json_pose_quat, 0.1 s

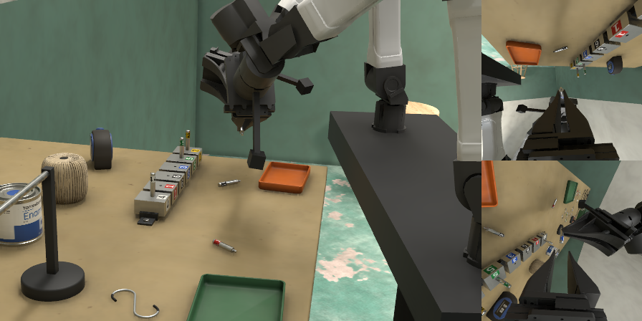R 381 -86 152, 36 87 -34, -6 38 92, 24. L 375 -21 134, 14 -84 -53, 99 17 0, 7. Camera 419 1121 461, -4 -95 -32, -100 2 4
{"right": {"position": [0.381, -0.086, 0.152], "rotation": [0.169, 0.075, 0.814, 0.550], "gripper": 0.024}, "left": {"position": [0.375, -0.021, 0.134], "rotation": [0.372, 0.562, 0.668, -0.314], "gripper": 0.007}}

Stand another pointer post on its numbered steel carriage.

{"right": {"position": [0.381, -0.085, 0.152], "rotation": [0.169, 0.076, 0.814, 0.550]}, "left": {"gripper": 0.000}}
